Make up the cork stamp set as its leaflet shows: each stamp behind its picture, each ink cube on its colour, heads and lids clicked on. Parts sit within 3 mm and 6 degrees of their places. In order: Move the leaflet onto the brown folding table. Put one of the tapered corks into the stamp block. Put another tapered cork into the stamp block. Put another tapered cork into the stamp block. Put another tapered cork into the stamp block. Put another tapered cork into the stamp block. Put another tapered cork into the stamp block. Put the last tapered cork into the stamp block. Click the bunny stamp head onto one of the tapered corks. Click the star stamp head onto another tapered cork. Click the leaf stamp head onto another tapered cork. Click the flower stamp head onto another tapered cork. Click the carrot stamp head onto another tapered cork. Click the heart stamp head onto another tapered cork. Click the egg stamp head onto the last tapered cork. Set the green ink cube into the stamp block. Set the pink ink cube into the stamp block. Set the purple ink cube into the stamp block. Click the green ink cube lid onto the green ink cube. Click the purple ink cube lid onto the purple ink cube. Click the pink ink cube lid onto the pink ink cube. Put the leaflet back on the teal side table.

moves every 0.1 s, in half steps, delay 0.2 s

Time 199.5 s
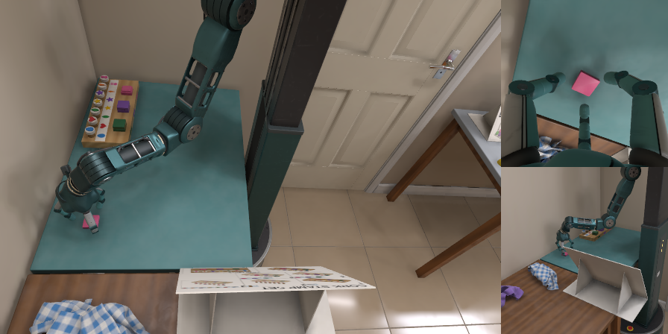C549 R414717372500600501599500511069t500458652i537522652m463521652e475663424

hold
R500500502
R500504502t500504500i496498500m504498500
R500516502t500510500i491495500m509495500
R501522504t500511500i490494500m510494500
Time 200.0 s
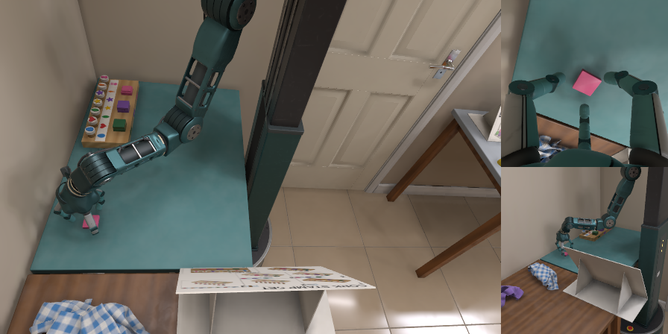C549 R414718372500600500599500512069t500458652i537522652m463521652e475663424

R501520502t500511500i490494500m510494500
R500514502t500501500i499499500m501499500
R498508500t500503499i494497498m506497498
Rt500507497i488493495m511493495
R500504500t500512496i483490493m516491493
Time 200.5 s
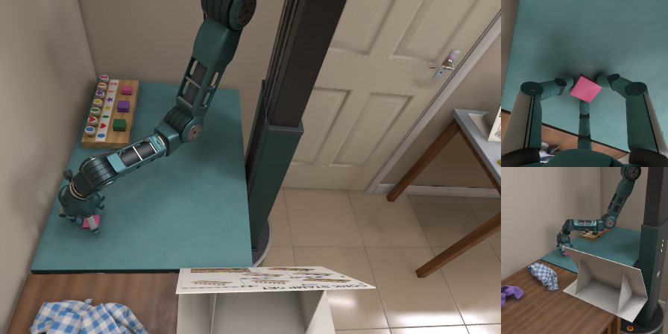C549 R414722372500600500599500512045t500471652i528516653m473515653e475664424

R500498506500502500500
R499488520500506500500t500505498m515491494
R497478543500514500500
R498474572500522500500
R497476598500530500500
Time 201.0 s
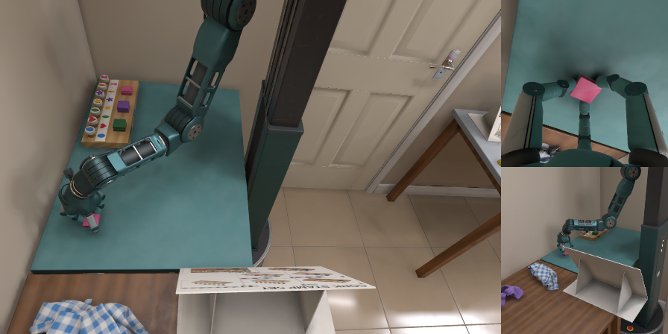C549 R414721374500600500600500510039t500476650i526515651m475515651e475664425

R497476617502538500500
R496476627502540499500i485492494
R495476631500540498500i485492494
R495476631502542500500i485492494
R496476629502542500500i484492494
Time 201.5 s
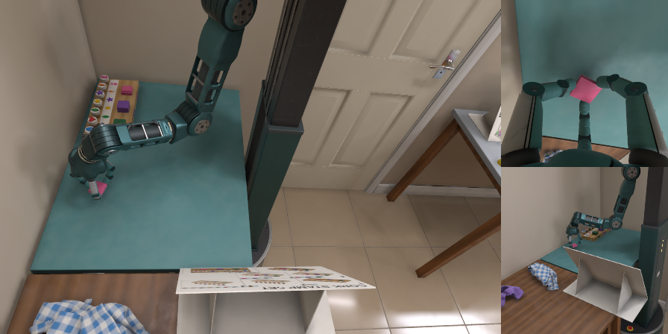C549 R413714401500600500598500480039t500476650i526515651m475515651e481668438

R494476629502542499500i484492494m516492494
R493476630502542499500i484492494m516492494
R493478630502542500500i484492494m516492494
R495480631502540500500i484492494m516492494
R496484629502540499500i484492494m516492494
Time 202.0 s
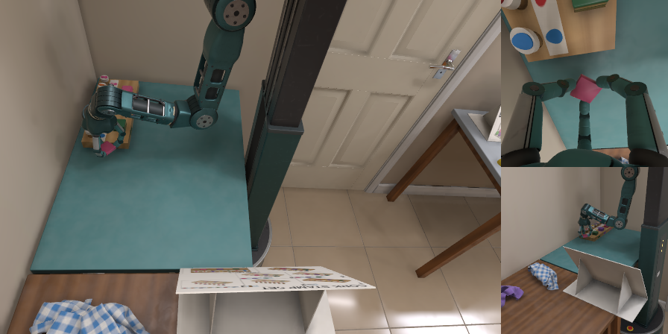C549 R411708437500600499582499443039t500476650i526515651m475515651e485670446

R493492630502542499500i484492494m516492494
R493498630502542499500i484492494m516492494
R493500630502542500500i484493494m516492494
R493500630504540501500i484493494m516493494
R493500632504540501500i484493494m516493494
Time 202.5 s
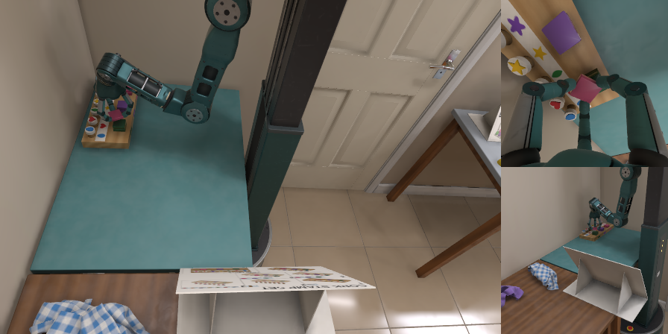C549 R410704472500600499554499416039t500476650i526515651m475515652e481669452

R494502627502540499500i484493494m516493494
R495508614502536499500i484493494m516493494
R495510592502528500500i484493494m516493494
R495512561502520500500t500504499i484493494m516493494
R495508534502510500500i484493494m516493494
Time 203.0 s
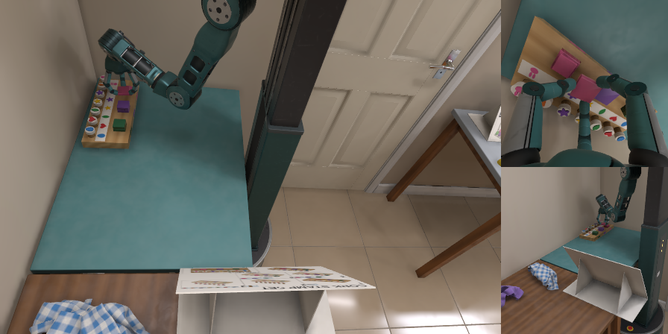C549 R408706506500600499520499402039t500476650i526515651m475515652e469665463

R499504512502504500500i484493494m516493494
Ri484493493m516493493
R500500500502500500500i483493493m517493493
Ri483493493m517493493
R500502500i484494494m517493493
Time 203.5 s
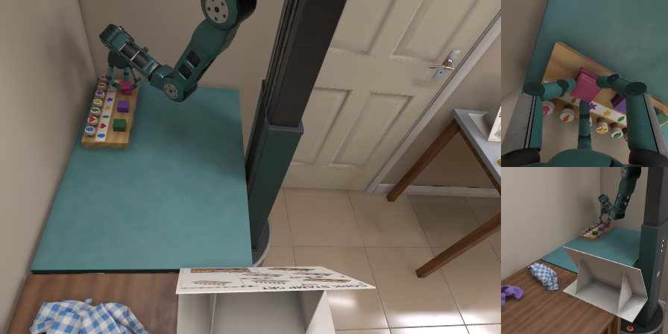C549 R408707515500600500510500401039t500476650i526515651m475515652e466663467

R500506500i484494494m517493493
R500510500i484494494m517494493
R500512500i483494494m517494493
R502512500i483494494m517494493
R502510500i483494494m517494493
